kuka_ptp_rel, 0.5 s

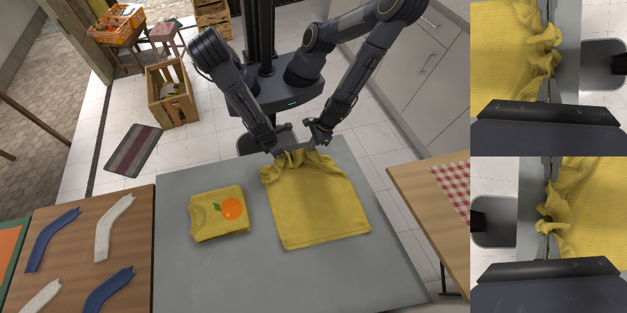R joints -8 48 -1 121 8 6 -100, 391 -59 71, 8 35 -93, 98 11 13, 2. L joints -1 48 5 121 -28 7 -66, 391 69 71, 8 -35 -93, -99 11 -13, 2. Torso joints 572. Base. Camera 866 -241 911, -53 -1 -85, 20 97 -14

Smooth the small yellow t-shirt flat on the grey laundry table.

R: PTP_REL {A1 -9.81, A2 3.50, A3 -10.21, A4 1.98, A5 -1.61, A6 -1.90, A7 1.26}
R: GRIP(0.3)
L: PTP_REL {A1 -12.14, A2 2.97, A3 -12.98, A4 2.31, A5 -1.69, A6 -3.03, A7 1.99}
L: GRIP(0.0)
